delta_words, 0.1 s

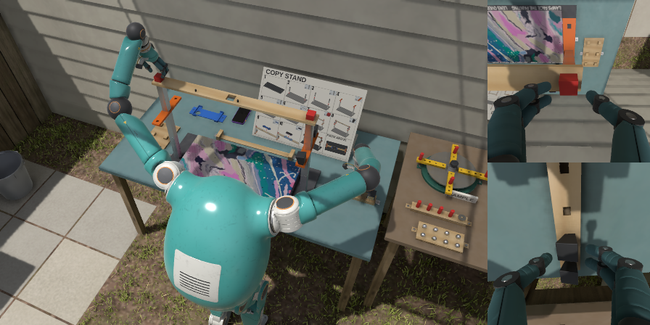R 476 1566 1202, 12 99 -4, 40 -1 92, 50, tips 0 -34 146, 12 33 147, -12 33 147. L -424 1075 1479, 12 96 24, -90 0 44, 52, tips 0 35 146, 12 -35 147, -12 -34 147. Base. Camera 2346, -3 75 66, 100 4 0

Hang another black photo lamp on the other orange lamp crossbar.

R down 23 near 1 tipaway 0 open 1t500500500i500500500m500500500 L down 1 open 1t500500500i500499500m500500500 B500500500
